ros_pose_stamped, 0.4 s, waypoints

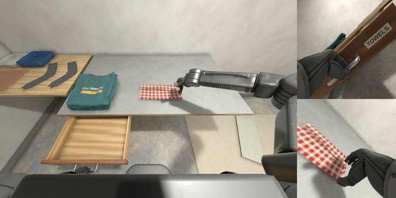R 587 -202 921, 0 0 -100, 100 1 0, 50, tips 13 8 104, 18 71 106, 3 71 105, -11 71 102, -23 73 92. L 153 338 718, 50 0 -87, -87 1 -50, 0, tips 13 -34 104, 17 -42 105, 4 -39 103, -10 -41 101, -24 -47 92. Base. Head 0 52. Camera 130 0 1401, 61 0 -79, 0 -100 0
right_pose: {position: {x: 0.5867, y: -0.2020, z: 0.9209}, orientation: {x: -0.704, y: -0.710, z: -0.001, w: 0.000}}
right_gripper: {position: 0.0500}
right_thumb: {thumb_x: 0.0129, thumb_y: 0.0080, thumb_z: 0.1043}
right_index: {index_x: 0.0180, index_y: 0.0708, index_z: 0.1056}
right_middle: {middle_x: 0.0033, middle_y: 0.0705, middle_z: 0.1053}
right_ring: {ring_x: -0.0108, ring_y: 0.0709, ring_z: 0.1021}
right_little: {little_x: -0.0231, little_y: 0.0731, little_z: 0.0916}
left_pose: {position: {x: 0.1532, y: 0.3377, z: 0.7182}, orientation: {x: -0.681, y: 0.685, z: -0.183, w: 0.184}}
left_gripper: {position: 0.0000}
left_thumb: {thumb_x: 0.0131, thumb_y: -0.0336, thumb_z: 0.1035}
left_index: {index_x: 0.0165, index_y: -0.0420, index_z: 0.1050}
left_middle: {middle_x: 0.0042, middle_y: -0.0392, middle_z: 0.1028}
left_ring: {ring_x: -0.0101, ring_y: -0.0408, ring_z: 0.1013}
left_little: {little_x: -0.0238, little_y: -0.0466, little_z: 0.0920}
base: {forward: 0.0000, left: 0.0000, turn_left: 0.000}
head: {pan: 0.000, tilt: 0.906}

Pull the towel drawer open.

right_pose: {position: {x: 0.5862, y: -0.2018, z: 0.9214}, orientation: {x: -0.704, y: -0.710, z: -0.001, w: -0.001}}
right_gripper: {position: 0.0501}
right_index: {index_x: 0.0179, index_y: 0.0709, index_z: 0.1056}
right_middle: {middle_x: 0.0034, middle_y: 0.0707, middle_z: 0.1053}
right_ring: {ring_x: -0.0108, ring_y: 0.0711, ring_z: 0.1021}
right_little: {little_x: -0.0229, little_y: 0.0723, little_z: 0.0916}
left_pose: {position: {x: 0.1396, y: 0.3388, z: 0.7208}, orientation: {x: -0.682, y: 0.686, z: -0.180, w: 0.180}}
left_thumb: {thumb_x: 0.0133, thumb_y: -0.0597, thumb_z: 0.0903}
left_index: {index_x: 0.0164, index_y: -0.0269, index_z: 0.0978}
left_middle: {middle_x: 0.0042, middle_y: -0.0360, middle_z: 0.1009}
left_ring: {ring_x: -0.0094, ring_y: -0.0366, ring_z: 0.0992}
left_little: {little_x: -0.0222, little_y: -0.0415, little_z: 0.0903}
base: {forward: 0.0002, left: 0.0000, turn_left: 0.000}
